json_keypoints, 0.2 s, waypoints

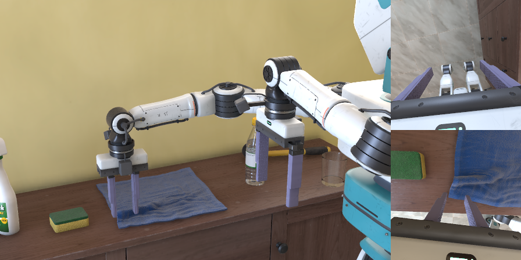R 607 -427 50, -1 0 -100, -100 2 1, 48. L 373 -13 257, 0 0 -100, 0 -100 0, 128. Camera 990 1088 835, -34 -88 -34, -93 36 0
{"right": {"points": [608.1, -427.1, 169.6, 640.7, -427.4, 49.2, 572.7, -426.2, 50.0]}, "left": {"points": [372.6, -12.7, 376.7, 372.8, -86.7, 256.7, 372.7, 61.3, 256.7]}}

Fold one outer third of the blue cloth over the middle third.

{"right": {"points": [614.2, -427.6, 162.9, 638.4, -428.3, 42.9, 589.7, -427.4, 42.9]}, "left": {"points": [372.6, -12.7, 376.8, 372.7, -86.8, 256.9, 372.5, 61.2, 256.7]}}
